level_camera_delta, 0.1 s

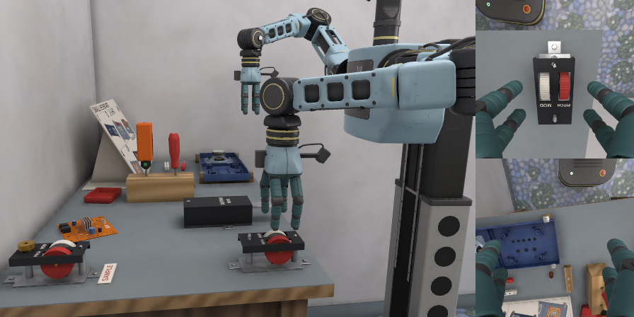R 41 98 1272, 0 100 0, 3 0 -100, 112, tips 19 -66 131, 19 66 131, -19 66 131, -19 -66 131. L 81 251 691, -1 100 0, 13 0 -99, 70, tips 19 43 131, 19 -43 131, -19 -43 131, -19 43 131. Base. Camera 353, 0 20 98, 100 -1 0

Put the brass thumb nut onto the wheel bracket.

R502499500500500500500 L502499500500500500501t500500500i500500500m500499500r500500500 B507499500
